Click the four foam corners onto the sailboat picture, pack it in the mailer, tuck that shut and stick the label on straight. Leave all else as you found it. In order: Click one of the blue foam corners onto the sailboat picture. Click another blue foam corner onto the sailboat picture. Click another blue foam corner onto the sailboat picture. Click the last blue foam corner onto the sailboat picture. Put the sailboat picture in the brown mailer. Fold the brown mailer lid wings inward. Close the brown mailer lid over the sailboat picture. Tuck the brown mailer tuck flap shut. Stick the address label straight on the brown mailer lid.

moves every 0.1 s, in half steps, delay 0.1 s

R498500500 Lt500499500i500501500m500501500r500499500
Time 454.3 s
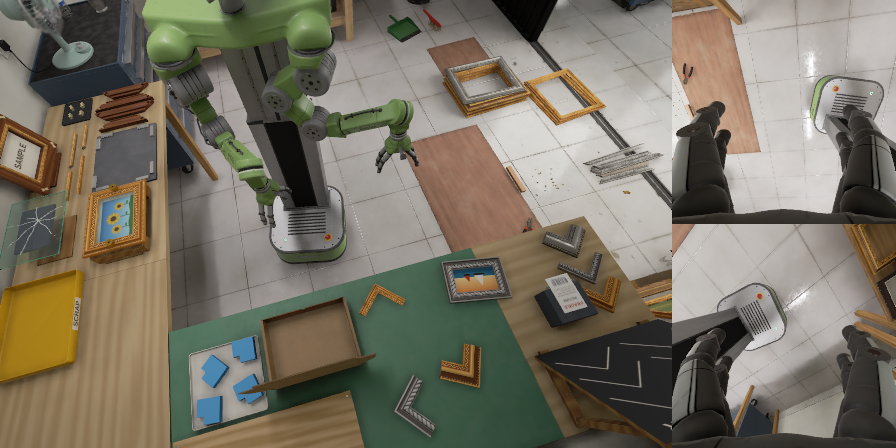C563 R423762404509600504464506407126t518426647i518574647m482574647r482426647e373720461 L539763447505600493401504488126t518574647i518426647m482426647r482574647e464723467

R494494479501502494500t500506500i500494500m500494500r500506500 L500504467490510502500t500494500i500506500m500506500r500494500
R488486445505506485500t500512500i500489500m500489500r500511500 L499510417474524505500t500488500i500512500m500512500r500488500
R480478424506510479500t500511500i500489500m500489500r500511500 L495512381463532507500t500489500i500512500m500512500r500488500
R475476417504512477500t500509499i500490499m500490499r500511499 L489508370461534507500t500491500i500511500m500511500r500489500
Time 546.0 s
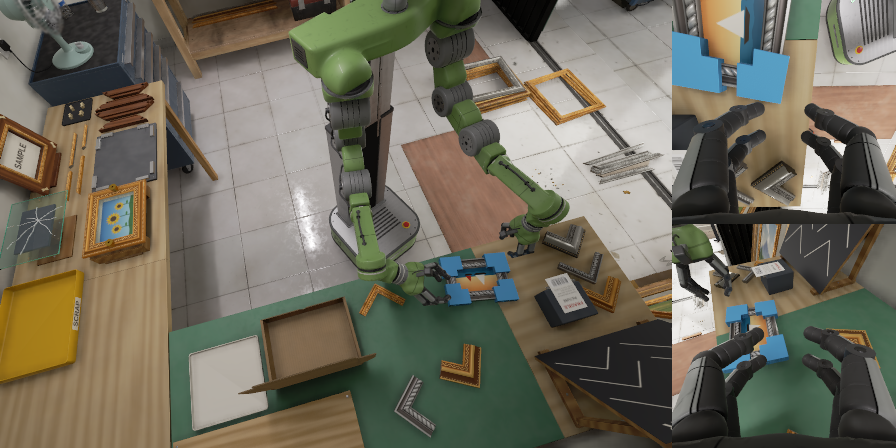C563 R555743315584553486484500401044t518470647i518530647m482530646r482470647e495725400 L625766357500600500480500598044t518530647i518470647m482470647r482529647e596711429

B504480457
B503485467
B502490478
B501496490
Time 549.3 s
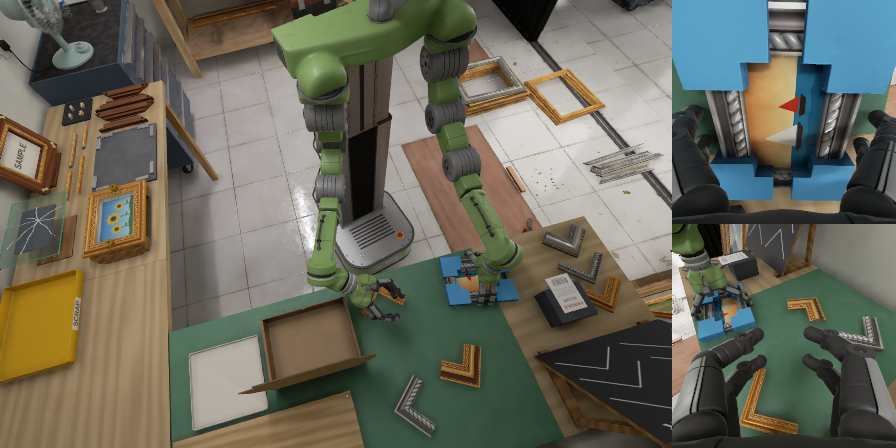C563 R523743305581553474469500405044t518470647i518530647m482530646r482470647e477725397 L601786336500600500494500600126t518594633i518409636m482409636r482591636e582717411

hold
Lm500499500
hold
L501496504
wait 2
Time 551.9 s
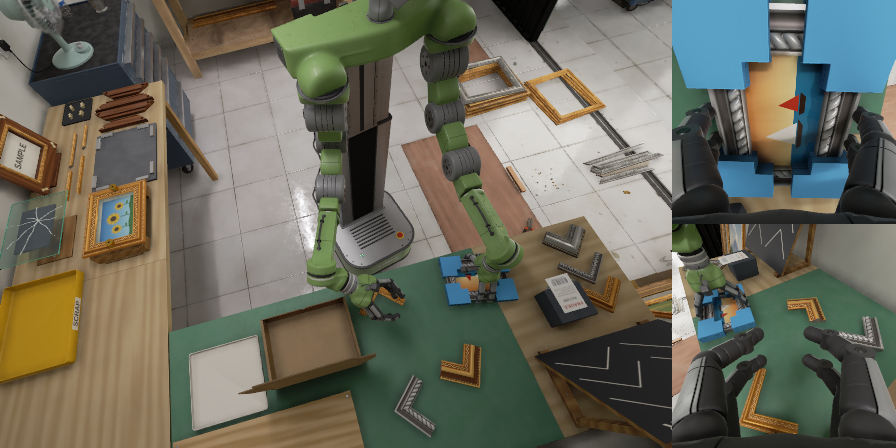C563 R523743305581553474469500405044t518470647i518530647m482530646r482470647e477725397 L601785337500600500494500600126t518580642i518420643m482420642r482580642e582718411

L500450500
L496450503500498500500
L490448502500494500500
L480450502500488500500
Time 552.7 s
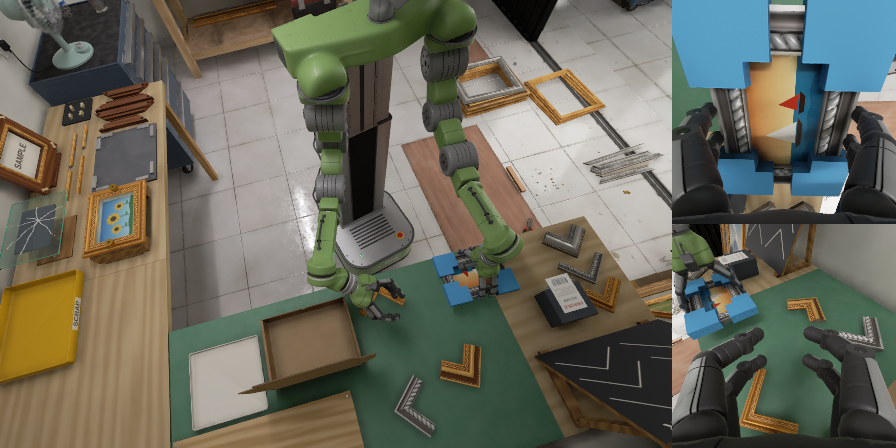C563 R523743305581553474469500405044t518470647i518530647m482530646r482470647e477725397 L592767336501600500475500597126t518580643i518420643m482420642r482580643e579712412

L445474500500466502500e477488496
L455478500500472502500e483492495
L476486500500486500500
L494494501500496500500
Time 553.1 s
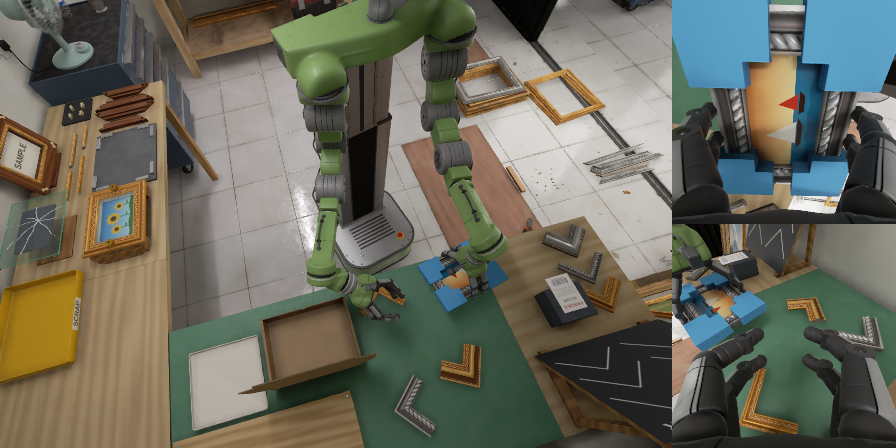C563 R523743305581553474469500405044t518470647i518530647m482530646r482470647e477725397 L582762335500600500455500589126t518580643i518420643m482420642r482580643e574709412

hold
hold
hold
hold
B500497499
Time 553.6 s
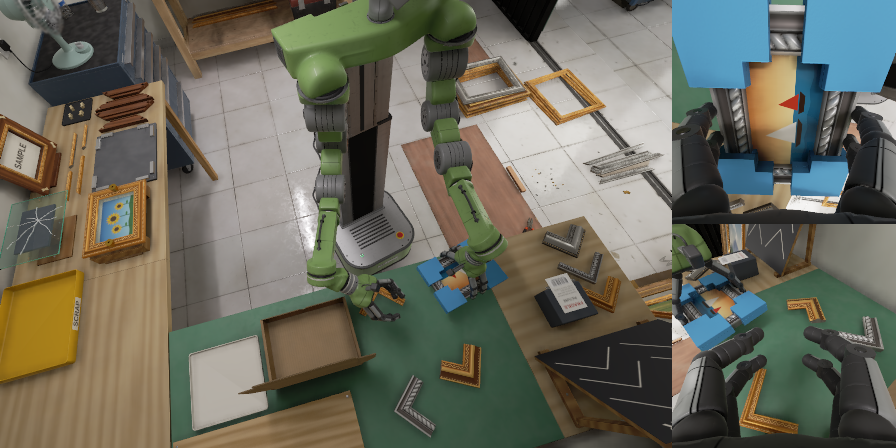C563 R523743305581553474469500405044t518470647i518530647m482530646r482470647e477725397 L582762335500600500454500589126t518580643i518420643m482420642r482580643e573709411

B499491497
B499482495
L494496501 B498474492
B497467490
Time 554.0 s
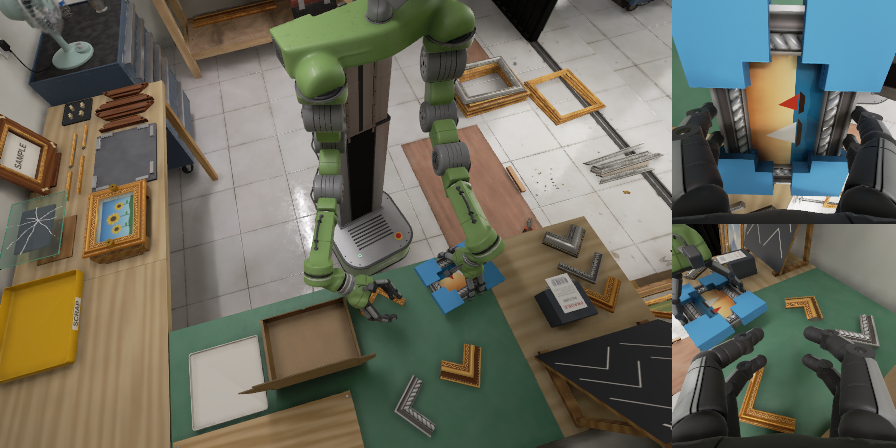C563 R520743304580553473468499405044t518470647i518530647m482530646r482470647e473725396 L578762333500600500455500589126t518580643i518420643m482420642r482580643e569709409

B497460488
B497454486
B496449484
B495445483
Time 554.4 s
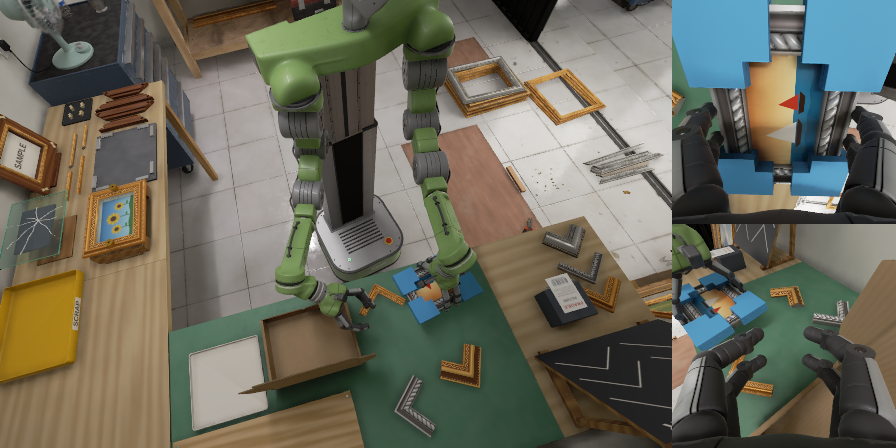C563 R498743297579553470465500406044t518470647i518530647m482530646r482470647e456725391 L557762325500600500458500591126t518580643i518420643m482420642r482580643e552709401

B495442482
B495440481
B495439481
B494438481
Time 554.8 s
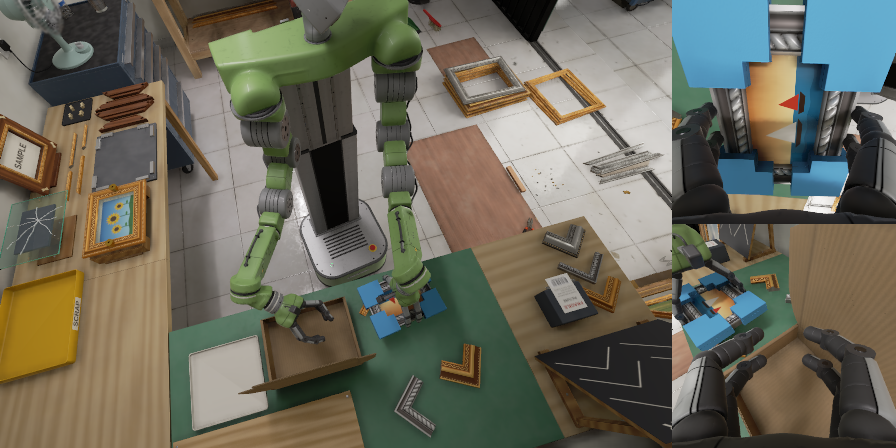C563 R466743289578553466460500408044t518470647i518530647m482530646r482470647e429725385 L527762313500600500463500593126t518580643i518420643m482420642r482580643e526709390

B494440481
Lt500470507i500542508r500456508 B495442482
B496445483
B496449484
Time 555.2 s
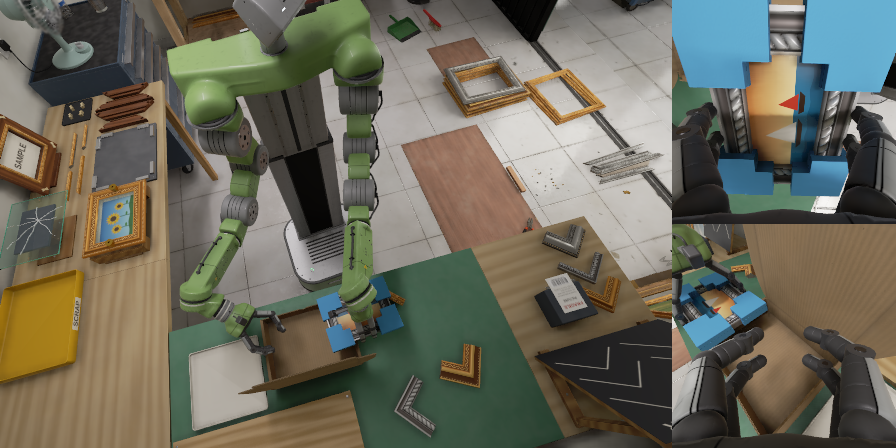C563 R431743282576553462455500411044t518470647i518530647m482530646r482470647e400725381 L493762303501600500468500595126t518580643i518420643m482420642r482580643e497709380

B496454485
B497461488
B498467490
B498474492
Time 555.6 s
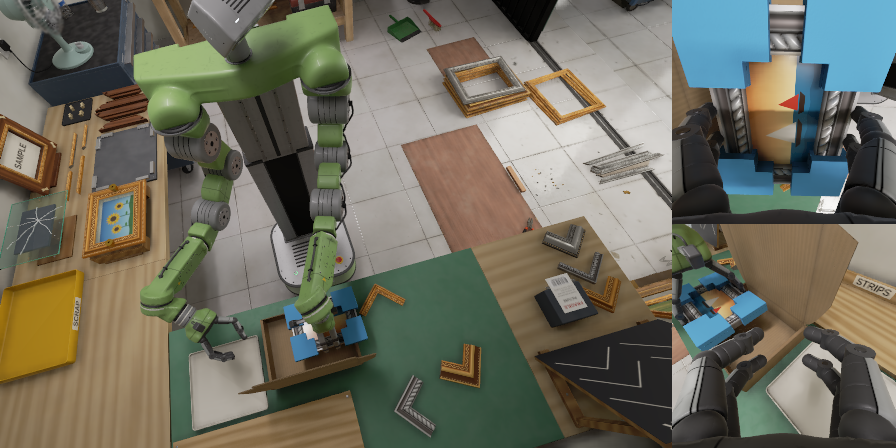C563 R405743278574553459451500413044t518470647i518530647m482530646r482470647e378725378 L468762296501600500472500596126t518579643i518420643m482420642r482580643e475709373

B498482494
B499490497
hold
hold
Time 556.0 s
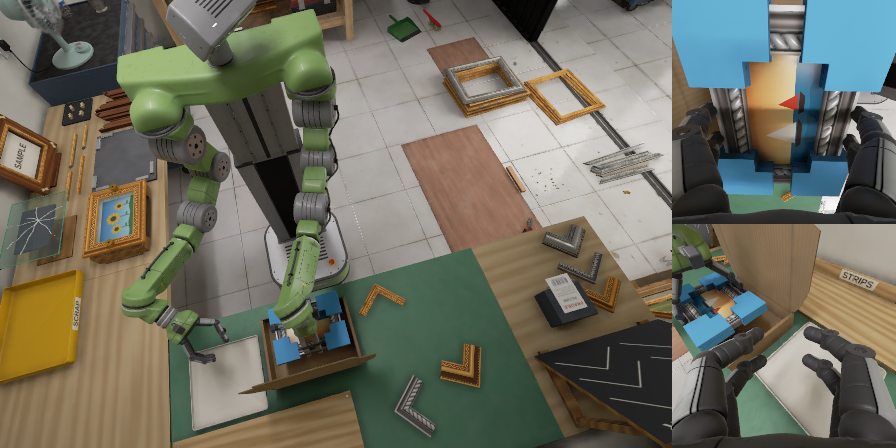C563 R393743277573553457450500414044t518470647i518530647m482530646r482470647e369725377 L457762294501600500474500597126t518579643i518420643m482420642r482580643e465709371

hold
hold
hold
hold
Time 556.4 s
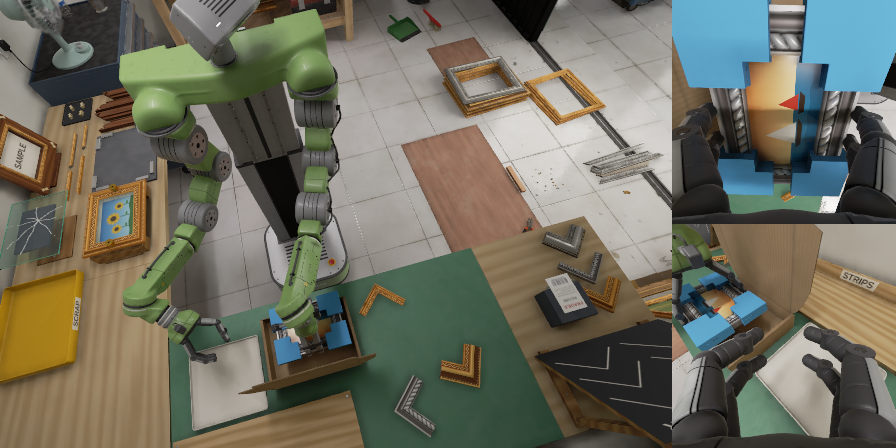C563 R395743277573553457450500414044t518470647i518530647m482530646r482470647e369725377 L458762294500600500474500597126t518579643i518420643m482420642r482580643e465709370

hold
hold
hold
L503506471
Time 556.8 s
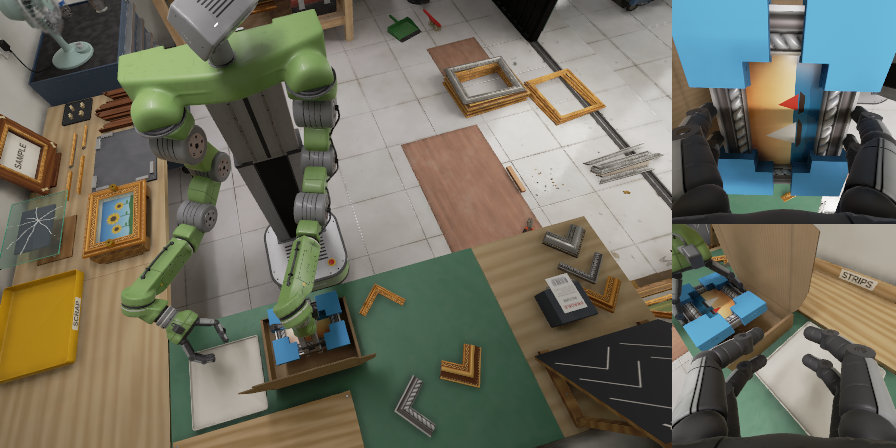C563 R394743277573553457450500414044t518470647i518530647m482530646r482470647e369725377 L457762294500600500474500597126t518579643i518420643m482420642r482580643e465709370

L502516443498500500500t500469507i500541508r500457508
L501532451
L502548477
L501556496
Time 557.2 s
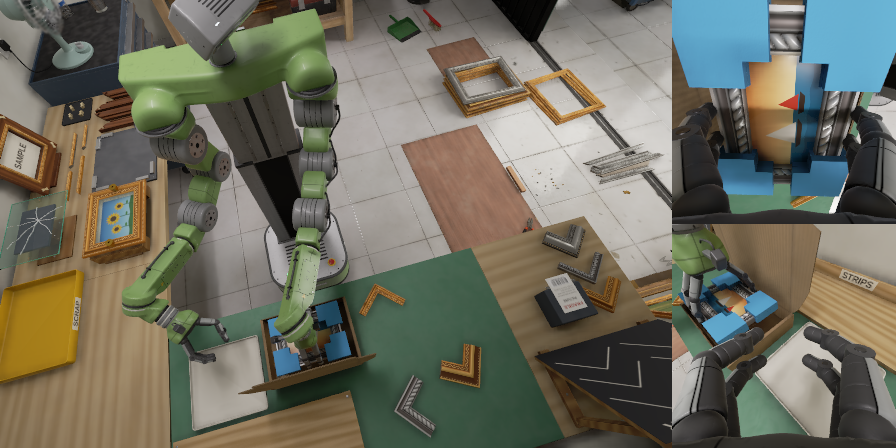C563 R394743277573553457450500414044t518470647i518530647m482530646r482470647e369725377 L457766285500600500474500597126t518579643i518420643m482420642r482580643e465705363

L503552504
L503546506
L503538504
L500526502
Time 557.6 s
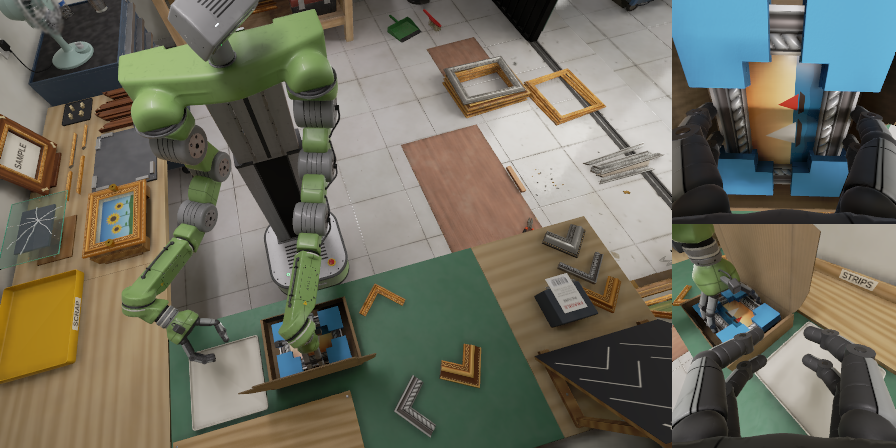C563 R394743277573553457450500414044t518470647i518530647m482530646r482470647e369725377 L457778285500600500474500597126t518579643i518420643m482420642r482580643e465708362

L500518502
L501508504
hold
hold
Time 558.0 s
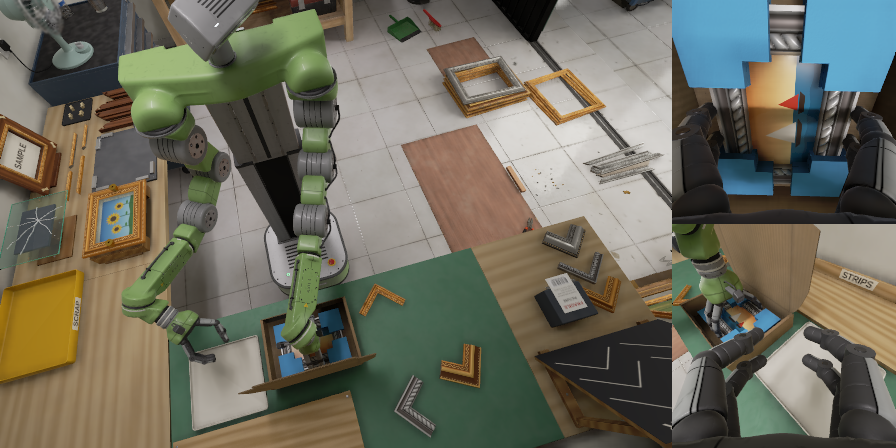C563 R394743277573553457450500414044t518470647i518530647m482530646r482470647e369725377 L457783284500600500474500597126t518579643i518420643m482420642r482580643e465710361

hold
L501498504t500477507i500530508m500532508r500468508
Lt500492503i500510504m500510504r500490504
Lt500501500i500499500m500499500r500501500
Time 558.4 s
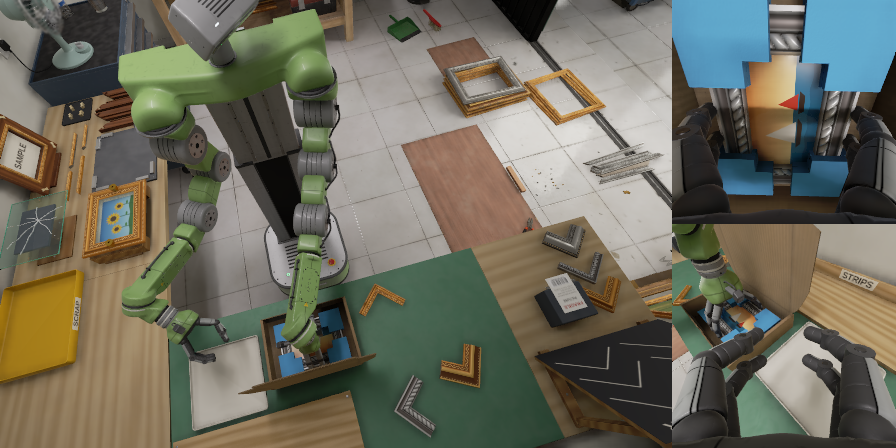C563 R394743277573553457450500414044t518470647i518530647m482530646r482470647e369725377 L457783285500600499474501597126t518579643i518420643m482420642r482580643e465710362

Lt500501499i500499499m500499499r500501499
Lt500501499i500499499m500499499r500502499
Lt500502498i500498498m500498498r500502498
Lt500507496i500494496m500494496r500506496
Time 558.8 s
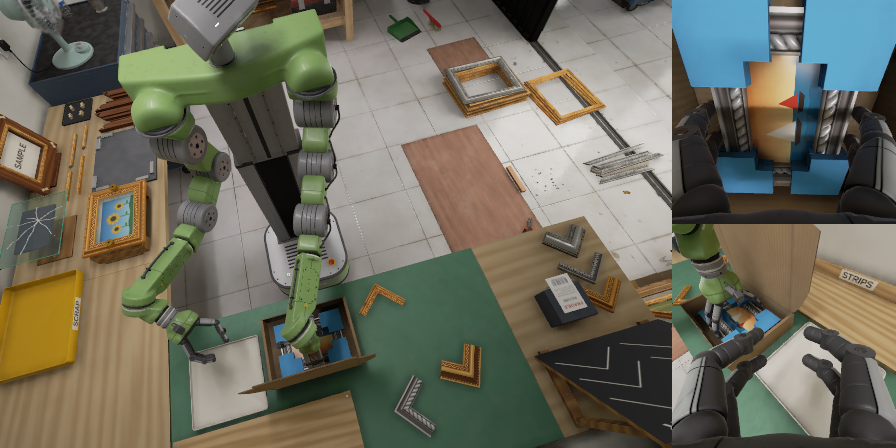C563 R394743277573553457450500414044t518470647i518530647m482530646r482470647e369725377 L457783284500600499474501597126t518581642i518418642m482418641r482582642e465710362

Lt500507495i500494496m500494496r500506496
Lt500505497i500497498m500496498r500504498
Lt500501499
hold
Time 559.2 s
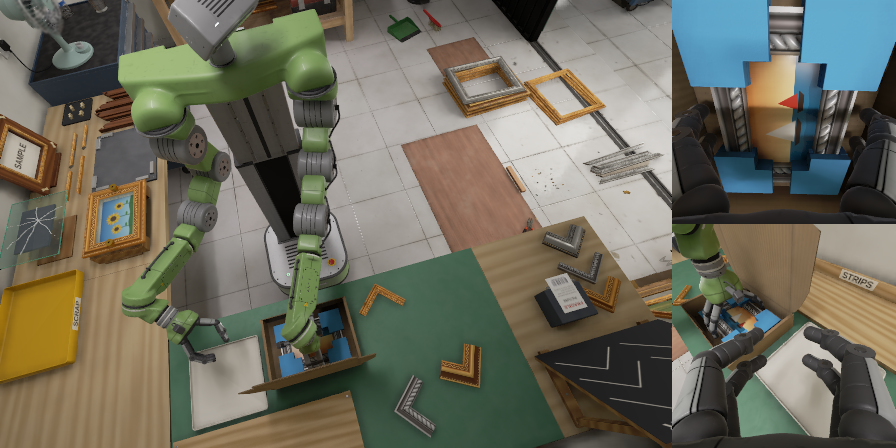C563 R394743277573553457450500414044t518470647i518530647m482530646r482470647e369725377 L457783285500600499474501597126t518589637i518413638m482412638r482588638e465710361

hold
L501492504t500500501
L501472504i500499500
L501452504
L502440502
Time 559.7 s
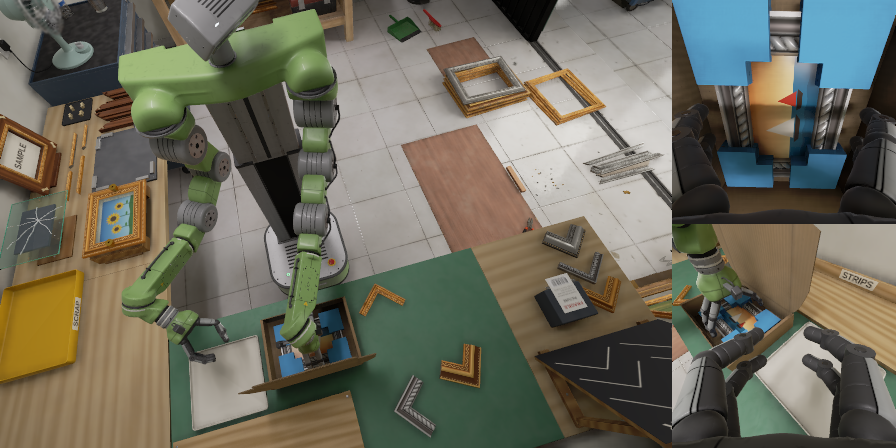C563 R394743277573553457450500414044t518470647i518530647m482530646r482470647e369725377 L457779285500600499474501597126t518588638i518412638m482412638r482588638e465709362

L501438504
L499430514
L496430523e499490514
L497454519
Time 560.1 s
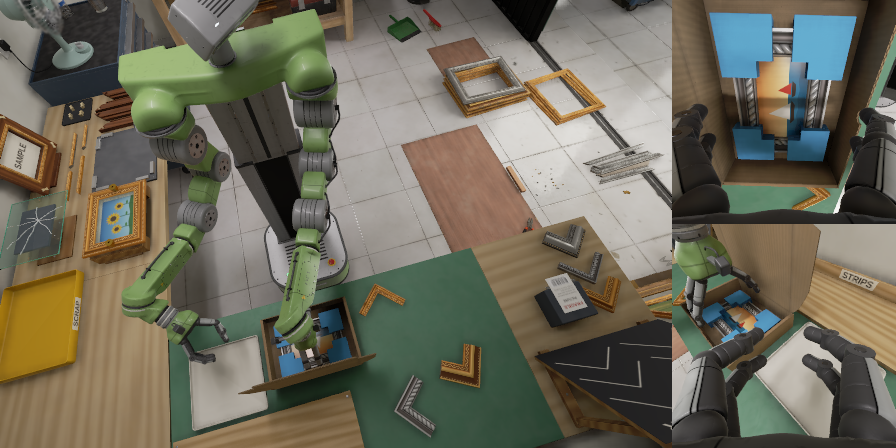C563 R394743277573553457450500414044t518470647i518530647m482530646r482470647e369725377 L457766286500600499474501597126t518588638i518412638m482412638r482588638e465706363

L500482510
hold
hold
hold
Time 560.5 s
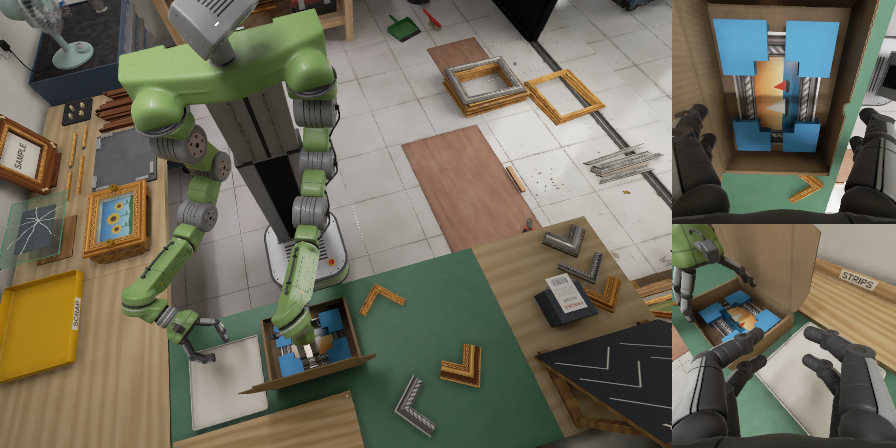C563 R394743277573553457450500414044t518470647i518530647m482530646r482470647e369725377 L456762288500600499474501597126t518588638i518412638m482412638r482588638e465705365

hold
R535470502487496519500t500501500i500499500m500499500r500501500 L519490517494492509500t500492505i500507505m500506504r500494504
R569444502476492537500t500504499i500494499m500494499r500506499 L538484530487482517500t500487508i500513508m500511507r500488507
R586430503472490546500t500502500i500498500m500498500r500503500 L549480538484478521500t500487508i500514508m500512508r500488508
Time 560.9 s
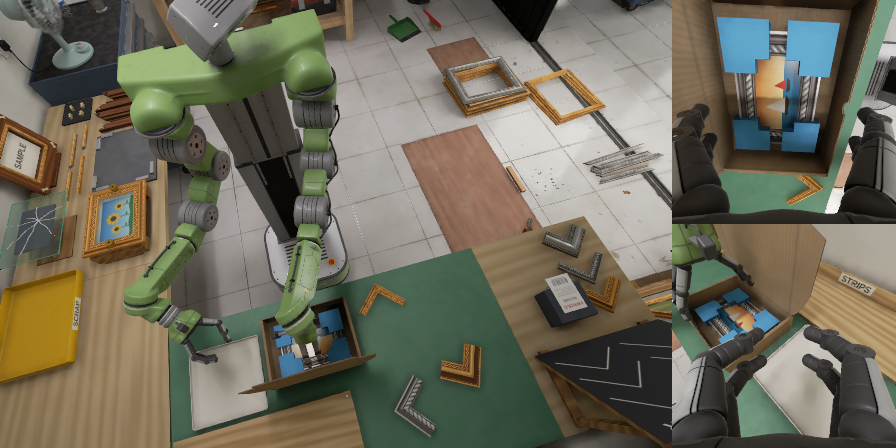C563 R398739276569557455452490413043t518471647i518530647m482530646r482471647e370724378 L458761289496600496470503595126t518584641i518414640m482415640r482585640e466707367

R586430503472490546500i500498500m500498500r500503500 L547480536482478522500t500490504i500514505m500512506r500488505
R583434499471488544500t500505499i500494499m500494499r500507498 L544482533484478521500t500492501i500513502m500512503r500488502
R581436498473488543500t500501500i500498500m500499500r500502500 L542482529485480521500t500494500i500511501m500512501r500488501
R579436498473490543500t500504499i500494499m500494499r500506499 L541482523484480521500i500511500m500512500r500488500
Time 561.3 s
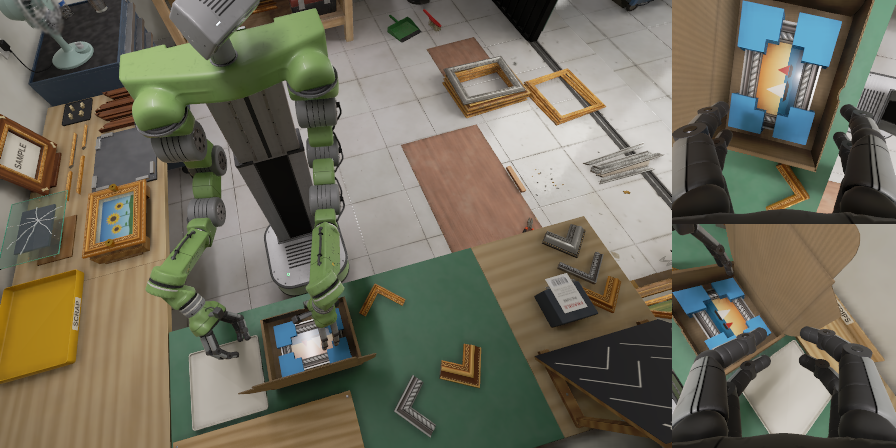C563 R416726276552567447468458415033t518475646i518524646m482524646r482477646e377721377 L468757296483597481454509588121t518570647i518433647m482430647r482569647e474715381

R579434498471490544500t500498501i500502501m500502501r500496501 L542484521484478521500t500497500i500512500m500511500r500488500
R582436502471490544500 L546484516485478521500t500494500i500511500m500512500r500488500
R584436501471490544500r500496501 L547484512483478519500t500490500i500512500m500512500r500488500
R581440496473490543500 L548486506483478519500t500490500i500512500m500512500r500488500
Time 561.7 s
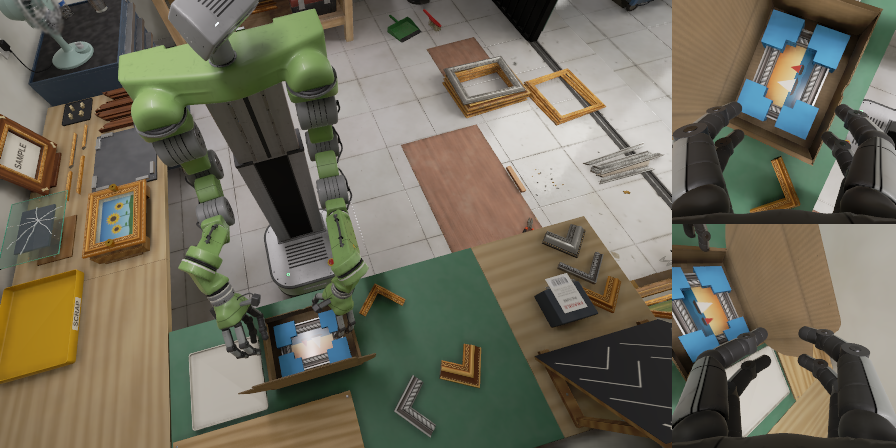C563 R433712275534569436492435425035t518474647i518525647m482525646r482475646e388716373 L477753299472590466439511579102t518564647i518446647m482445647r482554647e479719391

R575448487475490541500 L549488499484480521500t500490500i500512500m500512500r500488500
R561468467481494530500 L547490491484480521500t500491500i500512500m500512500r500488500
R544490449487496517500 L548492485484478521500t500491500i500512500m500512500r500488500
R526506442493498507500 L549492477483478519500t500490500i500505500m500505500r500495500
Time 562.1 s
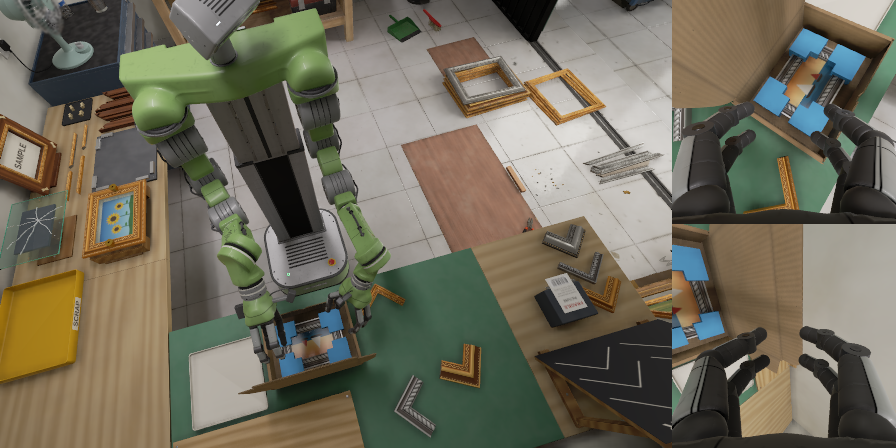C563 R448703270520566427515424436036t518474647i518526647m482526647r482474647e401710367 L488750298466580451426509567074t518551647i518460647m482459647r482540647e483723397

R516518442 L549492469483478519500t500490500i500505500m500505500r500495500
R508524452 L549492465483478519500t500490500m500504500
R504528465 L550494463483478519500i500501500m500501500r500499500
R501532482 L552494462483478519500t500493499i500512498m500512498r500488498
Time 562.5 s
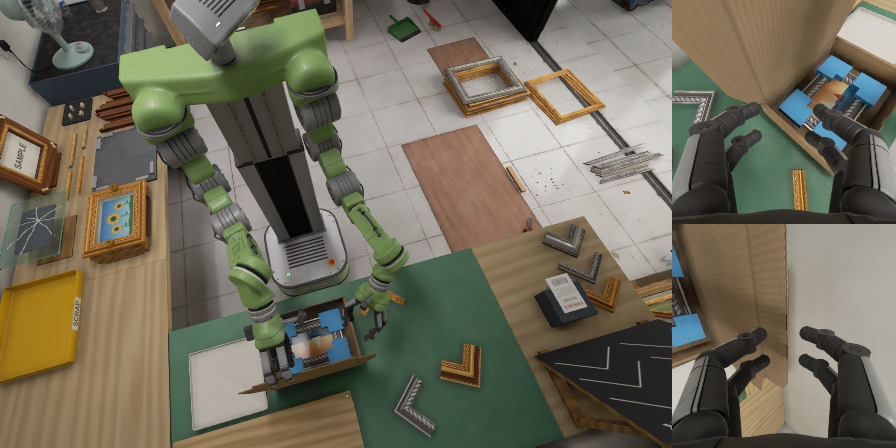C563 R452707258519565426517424437036t518474647i518526647m482526647r482474647e405708360 L499749290464568436415504553056t518539647i518466647m482465647r482534647e488725398

R499532492 L546494463483480517500t500498500i500501500m500501500r500499500
R498520498 L528494477488488510500t500496499i500504499m500505499r500496499
R496508501 Lt500498501i500495501m500496501r500505501
L498498500500498500500t500499500
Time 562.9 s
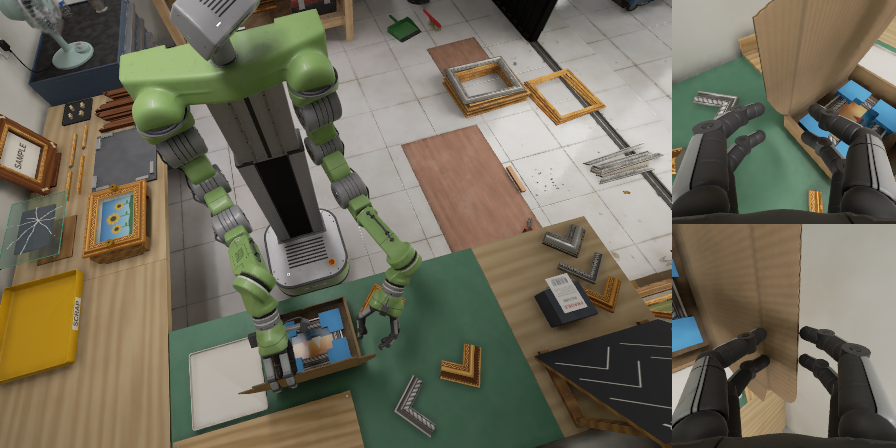C563 R453712256519564426516424438036t518474647i518526647m482526647r482474647e404710360 L507748283464558426410499543047t518534646i518471646m482470646r482529646e492725396

hold
L496498503
hold
hold
R496498503 L496498501
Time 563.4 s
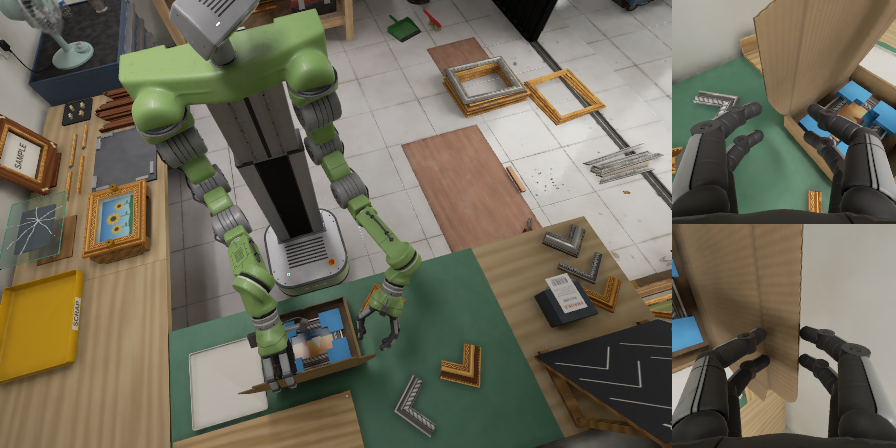C563 R452713256520564426516424438036t518474647i518526647m482526647r482474647e404710360 L507748283465558426409499542050t518533646i518467647m482467647r482533647e491725396

L494498501
R496500501
hold
hold
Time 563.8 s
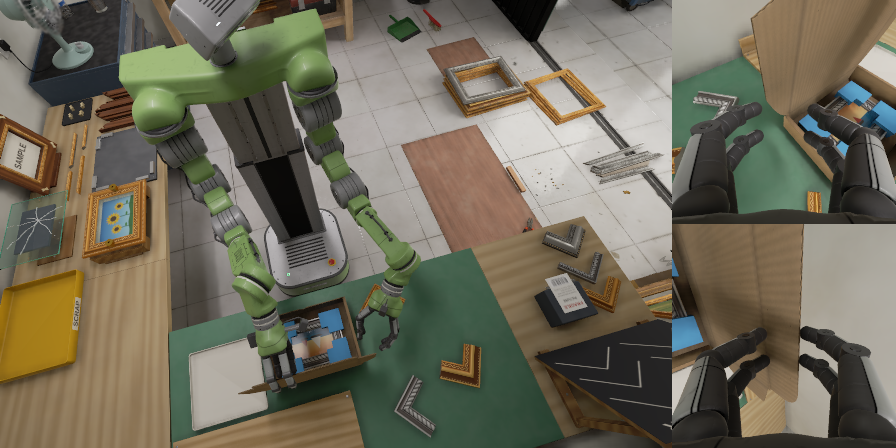C563 R452713256520564426516424438036t518474647i518526647m482526647r482474647e404710360 L506748283465558426409499542050t518533646i518467647m482467647r482533647e491725396

hold
R497498507498500500500t500505500i500495500m500495500r500505500
R496498509496500499500
R496498509494500499500t500505500i500495500m500495500r500505500
R495500507494500499500t500505500i500495500m500495500r500505500
